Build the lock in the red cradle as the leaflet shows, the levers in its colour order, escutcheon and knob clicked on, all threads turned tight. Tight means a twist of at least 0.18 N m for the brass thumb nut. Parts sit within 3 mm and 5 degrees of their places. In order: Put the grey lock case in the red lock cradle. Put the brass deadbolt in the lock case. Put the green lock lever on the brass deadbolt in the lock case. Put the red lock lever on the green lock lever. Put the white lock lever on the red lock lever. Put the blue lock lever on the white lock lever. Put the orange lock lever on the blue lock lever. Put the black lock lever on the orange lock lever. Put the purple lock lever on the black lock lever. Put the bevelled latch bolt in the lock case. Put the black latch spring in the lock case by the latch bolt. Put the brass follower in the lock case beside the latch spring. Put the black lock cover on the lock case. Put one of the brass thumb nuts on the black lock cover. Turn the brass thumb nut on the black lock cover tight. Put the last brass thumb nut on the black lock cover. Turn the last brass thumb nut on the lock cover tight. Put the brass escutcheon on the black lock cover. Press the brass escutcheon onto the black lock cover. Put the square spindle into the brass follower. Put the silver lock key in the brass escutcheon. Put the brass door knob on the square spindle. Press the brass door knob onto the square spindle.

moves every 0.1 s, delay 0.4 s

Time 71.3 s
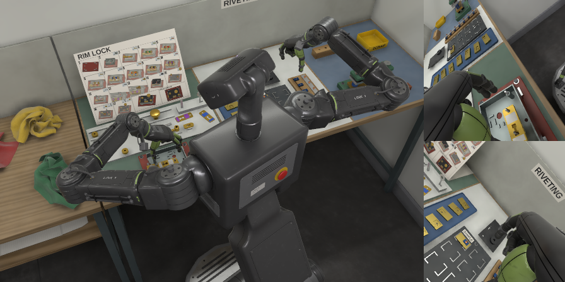C550 R561764570500600500430500571047t515502624i515584619m506544574r490540566l479539560e632740505 L448809502501600500411501455079t515500624i524406626m507406625r490460566l479461560e394753425

R449499500500480501500t500511499i502488496m500500498r500500498l500501498 L467482463499477500500
R448499500500479501500t500502500i500498500m499500500r500499500l500500499 L467483463499476500500
R448499499501479500500t500511495i501491497m500500498r500500498l501500499 L467482463500476500500
R449498499501479500500t500497497i499507502m500500501r500500501l501500501e461487535 L467482463500476500500
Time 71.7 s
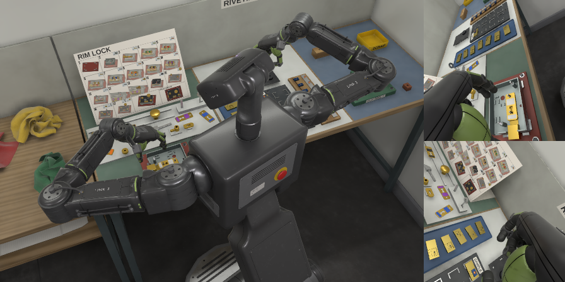C550 R537764569501600500413501549029t516516608i516576607m506544574r490540566l479539560e623734523 L435797487501600501430501429079t515500624i524406626m507406625r490460566l479461560e392744401

R449500500500479501500 L467482463499475500500
R451505500500479501500l500500501 L467483463499475500500
R454516500500479501500 L467482463500475500500
R462528500501479501500 L468482464500475500500e531491462
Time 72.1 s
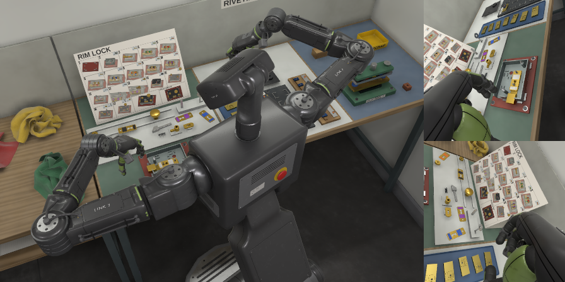C550 R517764569500600500403500523018t516523607i517568606m506544573r490540565l479539559e611731535 L422790473501600501456501410079t515500624i524406626m507406625r490460566l479461560e397739381

R471539500501479500500 L468482464499476500500e530495468
R479545500500479500500 L467482464499476500500
R485548501500480501500 L467482464499476500500
R490550501501481501500 L468482463499477500500
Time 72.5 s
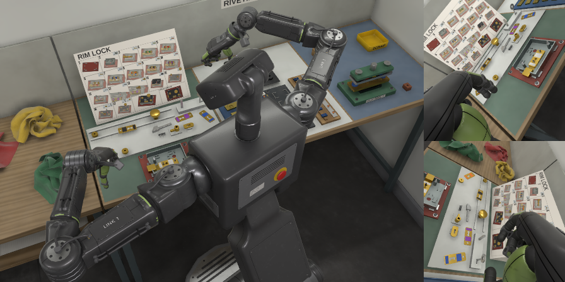C550 R495769569500600499400500490026t516518606i516575607m506544574r490540566l479539560e592728548 L408783457501600501494501400079t515500624i524406626m507406625r490460566l479461560e410732359

R494550500501481500500e475522505 L468482464499479501500
R496550500500482500500e476520503 L468482464499480501500
R498551500500484501500 L471483467500482500500
R500551500501487501500 L477487474500486500500
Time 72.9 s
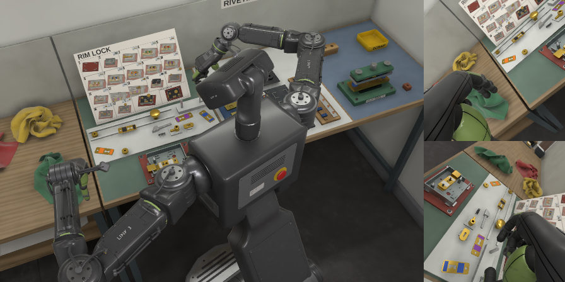C550 R486793569500600499410500457026t516518606i516575607m506544574r490540566l479539560e575738554 L391774438501600500534500406079t515500624i524406626m507406625r490460566l479461560e426728345

R500545500501491500500 L485491483500492500500
R501536501 L494495492
R501524500
R502510500 L502499500499500501500
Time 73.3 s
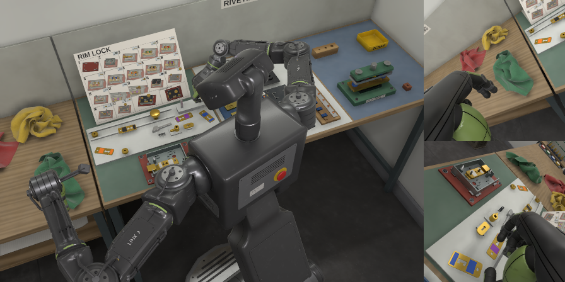C550 R484816568500600499423499436026t516518606i516575607m506544574r490540566l479539560e565749555 L379767424501600500558500419079t515500624i524406626m507406625r490460566l479461560e433727341

hold
L502499500500500500500
hold
hold
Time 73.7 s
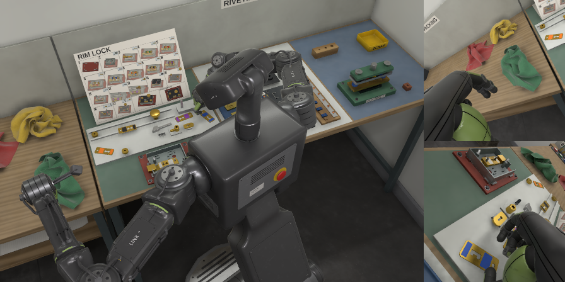C550 R484828568500600499425500433026t516518606i516575607m506544574r490540566l479539560e561755553 L377766422500600500560500420079t515500624i524406626m507406625r490460566l479461560e434727340

hold
R501499499500499500500 L502499501
hold
R501499500 L502498500
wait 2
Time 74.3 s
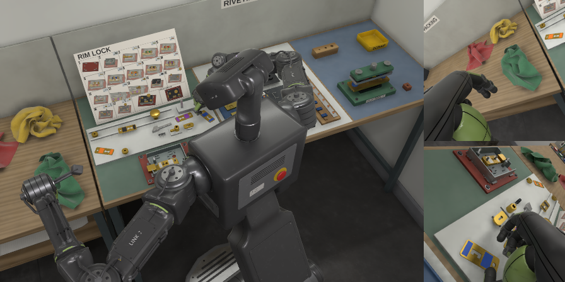C550 R484827569500600499425500434026t516518606i516575607m506544574r490540566l479539560e561755553 L377766422500600500560500420079t515500624i524406626m507406625r490460566l479461560e434727340

R501505499500501500500
R502511498e499502499
R502514498501501500500
R502513499
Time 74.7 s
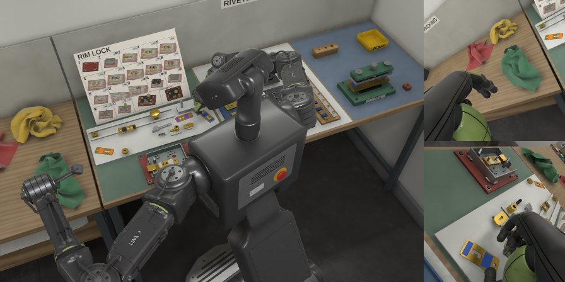C550 R484827569500600499426500433026t516518606i516575607m506544574r490540566l479539560e561755553 L377766422500600500560500420079t515500624i524406626m507406625r490460566l479461560e434727340

R502512499
R501509500
R501505500
hold
